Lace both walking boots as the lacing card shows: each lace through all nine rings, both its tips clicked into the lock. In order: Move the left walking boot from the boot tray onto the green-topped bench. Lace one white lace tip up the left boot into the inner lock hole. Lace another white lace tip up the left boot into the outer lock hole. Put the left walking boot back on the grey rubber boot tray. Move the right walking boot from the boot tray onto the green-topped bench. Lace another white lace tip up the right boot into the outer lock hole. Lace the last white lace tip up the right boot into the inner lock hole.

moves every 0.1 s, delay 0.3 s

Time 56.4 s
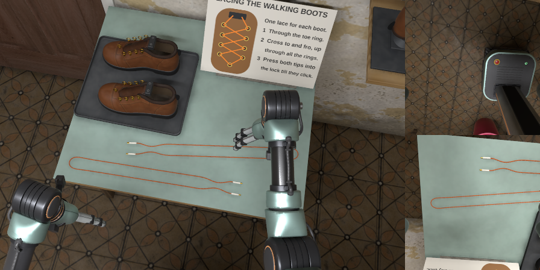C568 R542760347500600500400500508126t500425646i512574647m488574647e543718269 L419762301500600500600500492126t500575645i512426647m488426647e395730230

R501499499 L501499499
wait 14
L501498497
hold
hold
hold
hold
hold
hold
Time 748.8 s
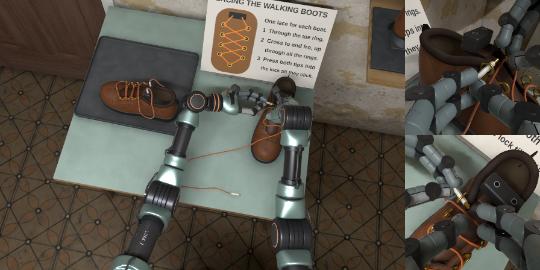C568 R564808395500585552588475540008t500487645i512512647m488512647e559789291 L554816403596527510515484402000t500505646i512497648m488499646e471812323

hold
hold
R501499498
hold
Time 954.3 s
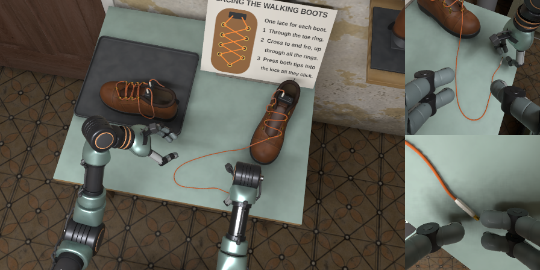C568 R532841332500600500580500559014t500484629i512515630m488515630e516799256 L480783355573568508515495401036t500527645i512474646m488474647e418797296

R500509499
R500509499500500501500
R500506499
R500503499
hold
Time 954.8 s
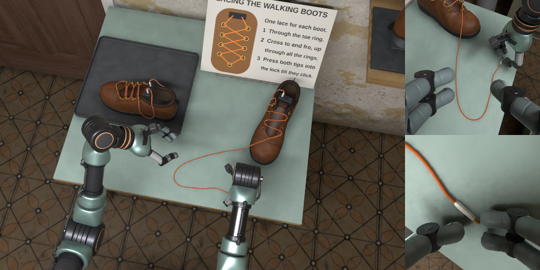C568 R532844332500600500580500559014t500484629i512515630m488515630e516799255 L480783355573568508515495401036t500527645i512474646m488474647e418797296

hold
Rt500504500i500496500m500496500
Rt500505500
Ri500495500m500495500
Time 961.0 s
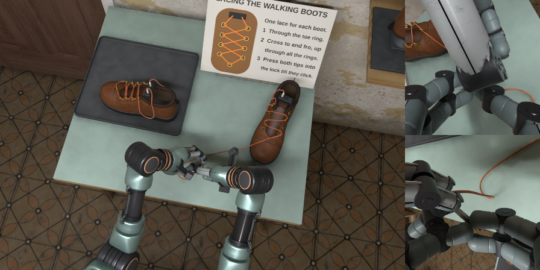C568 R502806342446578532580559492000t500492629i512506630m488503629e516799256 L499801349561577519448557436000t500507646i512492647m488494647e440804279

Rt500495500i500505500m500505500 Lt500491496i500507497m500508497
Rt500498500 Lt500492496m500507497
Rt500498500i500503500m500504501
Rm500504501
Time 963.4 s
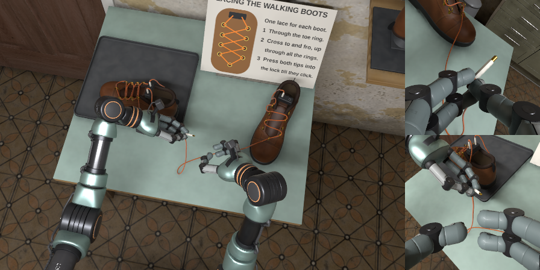C568 R508768345452564560584512553008t500487629i512512630m488512630e519791261 L486795370583554487516456412000t500505647i512494648m488500647e418786303

hold
hold
hold
L501499498
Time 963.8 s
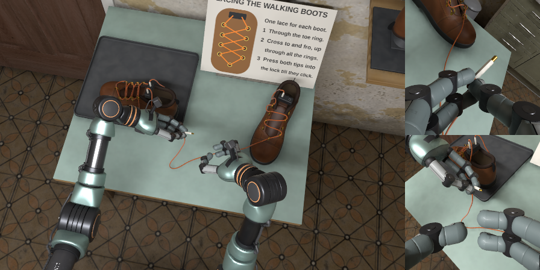C568 R508768345452564560584512553008t500487629i512512630m488512630e519791261 L486794370584553487516453413000t500505647i512494648m488500647e417785303

hold
hold
hold
hold
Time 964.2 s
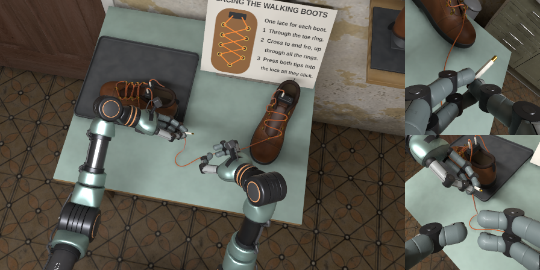C568 R508768345452564560584512553008t500487629i512512630m488512630e519791261 L486795370583554487516454413000t500505647i512494648m488500647e418785303

Rt500497504i500503504m500504504
Rt500483514i500517513m500517513
Rt500463518i500540518m500540518
Rt500449512i500553512m500553512
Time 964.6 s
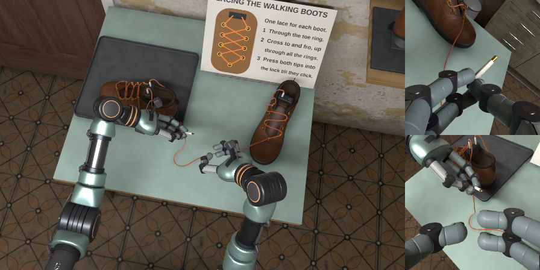C568 R508768345452564560584512553009t500486629i512512630m488512630e519791261 L486795370583554487516454413000t500505647i512494648m488500647e418785303

Rt500457504i500540504m500540504
Rt500474498
Rt500488497i500511497m500511497
hold
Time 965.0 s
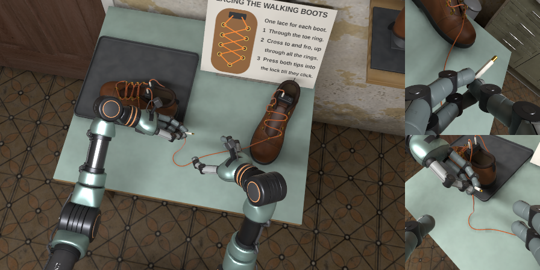C568 R508768345452564560584512553110t500437648i512563649m488563649e519791261 L486795370583554487516454413000t500505647i512494648m488500647e418785303

Ri500504499
Rt500501500i500500499m500500499
R500498499t500510500i500490500m500490500
R500496499t500513500i500488500m500487500
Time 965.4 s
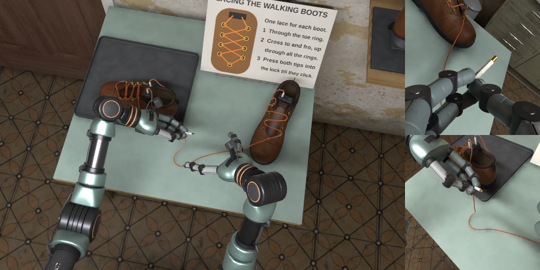C568 R508768345452564560584512553126t500425645i512573647m488573647e519791261 L486795370583554487516454413000t500505647i512494648m488500647e418785303

R500495499t500511500i500488500m500488500
Rt500508500i500489500m500488500
Rt500506500i500488500m500488500
Rt500506500i500488500m500488500
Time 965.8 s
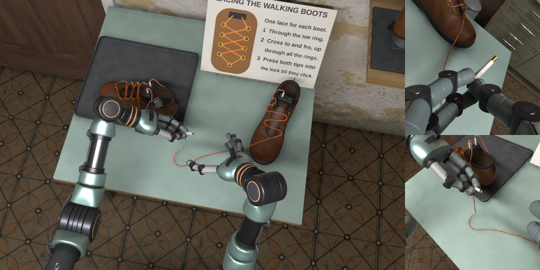C568 R507767345452564560584512553107t500437646i512561647m488561647e519790261 L486795370583554487516454413000t500505647i512494648m488500647e418785303

Rt500506500i500488500m500488500
Rt500507500i500488500m500488500
Rt500508500i500488500m500488500 B501499500
Rt500509500i500488500m500488500 B508494498
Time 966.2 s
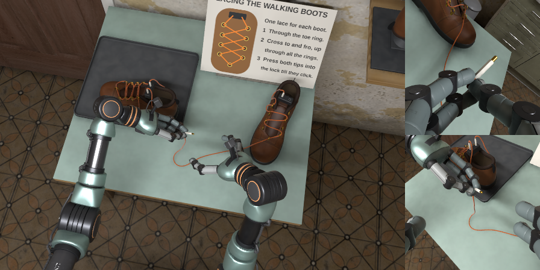C568 R508767345452564560584512553088t500444646i512549647m488548647e519790261 L486795370583554487516454413000t500505647i512494648m488500647e418785303

Rt500509500i500488500m500488500 B519485495
Rt500509500i500488500m500488500 B531476492
Rt500509500i500488500m500488500 B541468489
Rt500511500i500488500m500488500 B547463487
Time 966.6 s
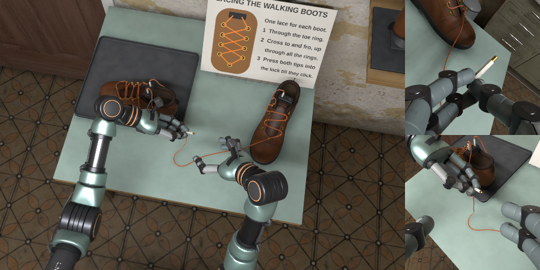C568 R510766346453564561584512553061t500455646i512533647m488532647e523790263 L490794371584553487515454413000t500505647i512494648m488500647e422785306

Rt500512500i500488500m500488500 B548462487
Rt500513500i500493500m500495500 B546464488
Rt500513500i500494500m500494500 B541468489
Rt500513500i500496500m500496500 B532475491
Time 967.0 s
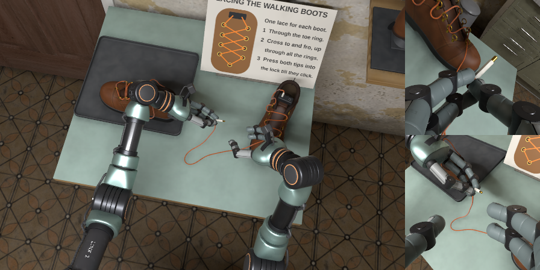C568 R534767356454564562586512550038t500465646i512521647m488520647e539790270 L514795381583554484513453412000t500505647i512494648m488500647e439785315

Rt500502499i500498499m500498499 B520484494
Rt500505498i500494498m500495498 B509493497
Rt500502500i500499500m500499500
Rt500506499i500498500m500498500
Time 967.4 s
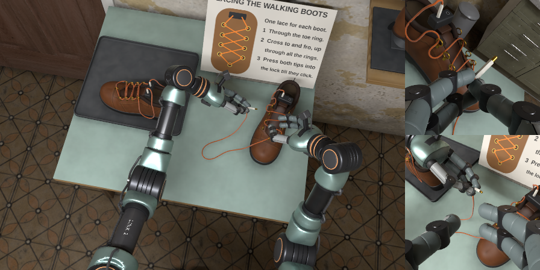C568 R558768365456564563587513548015t500481646i512513647m488513647e562790279 L538795390582554481511453412000t500505647i512494648m488500647e464786328

Rt500507498i500497499m500496499
Rt500502500i500501500m500501500
Ri500499500m500500501
Rt500502500i500498500m500498500
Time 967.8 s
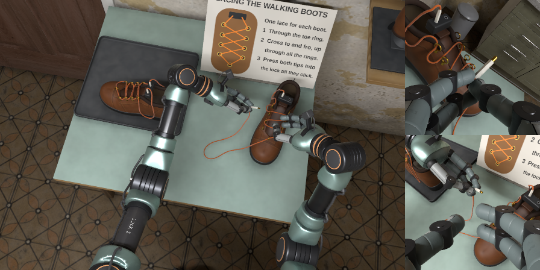C568 R556767364456564563587512548008t500486644i512510646m488510646e562790280 L537794390582553481510454412000t500505647i512494648m488500647e464786328

Rt500499500i500501500m500501500
Rt500501501i500502501
Rt500500501m500503501
hold
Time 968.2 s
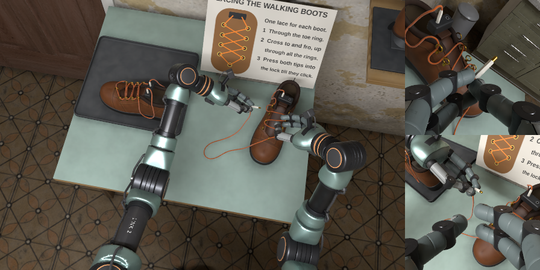C568 R557767364456564563587512548005t500487645i512509646m488509646e563790280 L538795390582554481510454412000t500505647i512494648m488500647e464785328

Ri500501500
R500501499 L500500498
R500506498e501507500 L500506498e501505501
R500514498e501515500 L500514498e501514501
R500522499e501522500 L500522499e501520501
R500527500e500525499 L500527499e501522500
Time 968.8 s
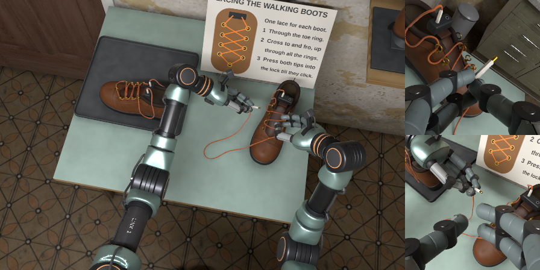C568 R557768364456564563587512548008t500487645i512512647m488512647e563791280 L537795390582554481510454412000t500505647i512494648m488500647e464786328

R500525499e500524499 L500525499e501521500
R500523498e501523499 L500523498e501521500
R500518498e501520501 L500518498e501518501
R500519498e501520501 L500519498e501519501
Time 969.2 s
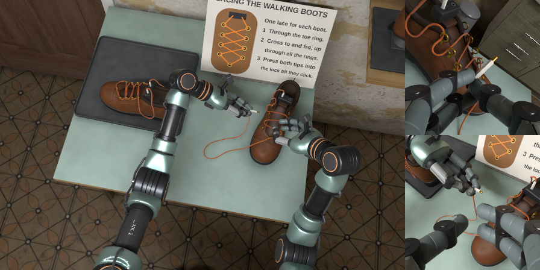C568 R557778365456564563587512548008t500487645i512512647m488512647e562801279 L537805390582554481510454412000t500505647i512494648m488500647e464796328

R500519499e501520501 L500520499e501519501
R500519499e502520501 L500519499e501519501
R500514499e503517503 L500514499e501517502
R500507499
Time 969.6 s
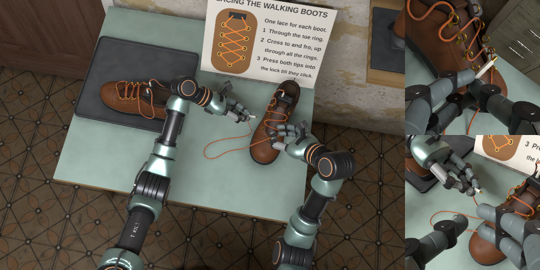C568 R557785364456564563587512548008t500487645i512512647m488512647e562808279 L537813390582554481510454412000t500505647i512494648m488500647e464803328

R500500499
hold
hold
hold
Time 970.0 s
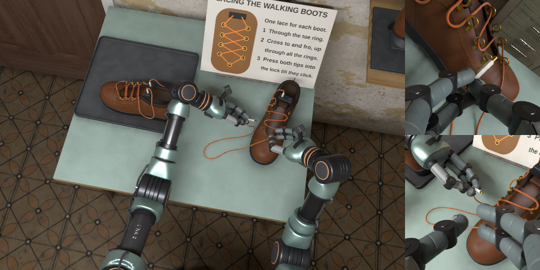C568 R557791365456564563587512548008t500487645i512512647m488512647e563814280 L538819390582553481510454412000t500505647i512494648m488500647e464810329

hold
hold
hold
hold
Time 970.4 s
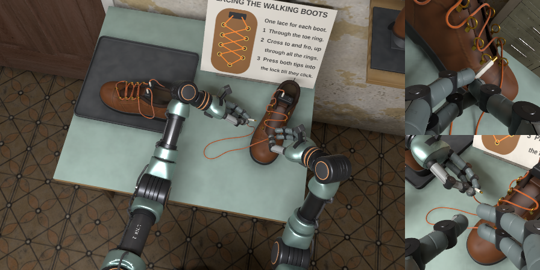C568 R557791364456564563587512548008t500487645i512512647m488512647e563814280 L537819390582554481510454412000t500505647i512494648m488500647e464810329

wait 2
R500502503498500499500 L502504498499502501500
R501506509495501498500 L505509497497504501500
R501512517491501497500 L508515497496505501500
R501517523488502495500 L509519498496505501500
R500522524485502493500 L508516498
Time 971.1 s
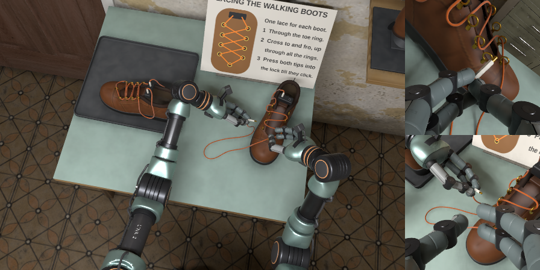C568 R557793366457567561587513547008t500487645i512512647m488512647e563813281 L538821390581554478508452413000t500504646i512495648m488501647e466808329

R500526522483502491500 L506510498499501501500
R501527516482501489500 L503505498
R502526510482501488500 L502500499
R502521504486501489500
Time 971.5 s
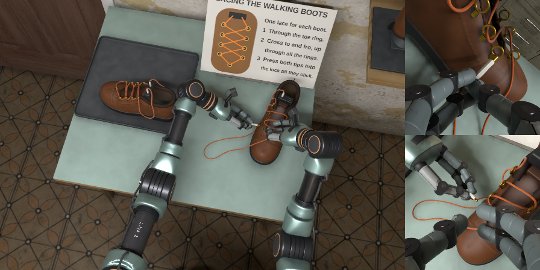C568 R558801375463579549589515543008t500487645i512512647m488512647e563805284 L541827389580554472505449414000t500504646i512495648m488501647e468803330

R502516501490500492500
R502509499495500496500
R501502498498500498500
hold
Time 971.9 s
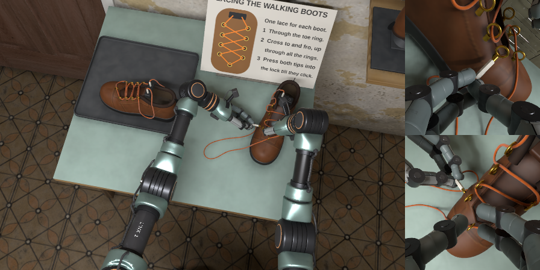C568 R559812379476593527592512538008t500487645i512512647m488512647e562787289 L542828390579554472505448414000t500504646i512495648m488501647e469802331

hold
hold
hold
hold
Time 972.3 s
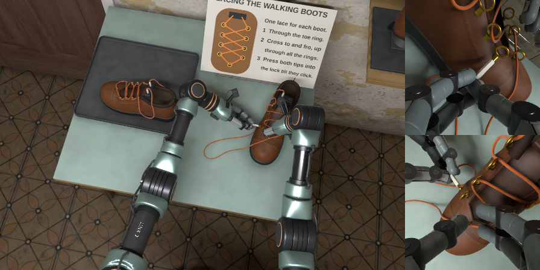C568 R559813379478594525592511538008t500487645i512512647m488512647e562785290 L542828389579554472505448414000t500504646i512495648m488501647e469802331

hold
R500499497
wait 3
R498502499501501498500 L500499497502500500500
R497504500501502497500 L500499497504499500500
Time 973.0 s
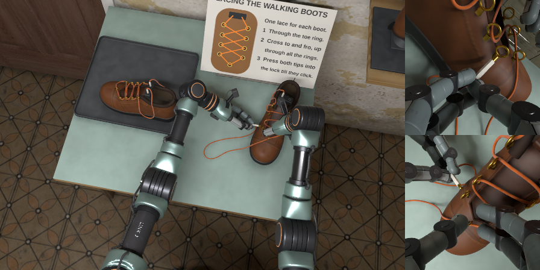C568 R559813378478594525592511538008t500487645i512512647m488512647e561786290 L542828389579554472505448414000t500504646i512495648m488501647e469802331

R496505501501502496500 L501499496505498500500
R497504502502501496500 L502497496506498500500
R497503500501501497500 L505496495504498499500
R499501499 L506495495502499499500
R500500498 L507494494
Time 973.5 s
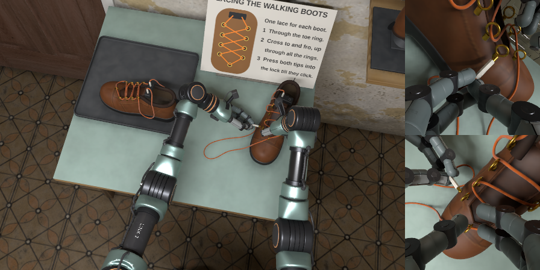C568 R558815379483595526593507536008t500487645i512512647m488512647e559788290 L542828389580555476506453412000t500504646i512495648m488501647e468808328

R500501499 L508493494
R499504500 L509493494
R498506501 L509493494
R497507500 L506495495
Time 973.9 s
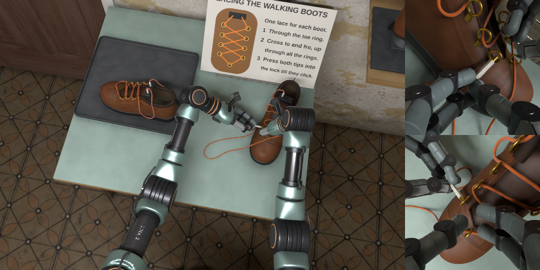C568 R558816380485595527593505536008t500487645i512512647m488512647e558788290 L545826387581555479507456411000t500504646i512495648m488501647e470810327

R497506500 L504496496
R498504500
hold
hold
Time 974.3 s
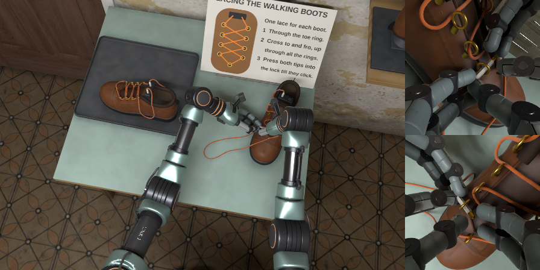C568 R557818381485595527593505536008t500487645i512512647m488512647e558788290 L548825386581555479507456411000t500504646i512495648m488501647e471810326

hold
Rt500504500i500496500m500495500
Rt500505500m500494500
Rt500505500i500495500m500494500
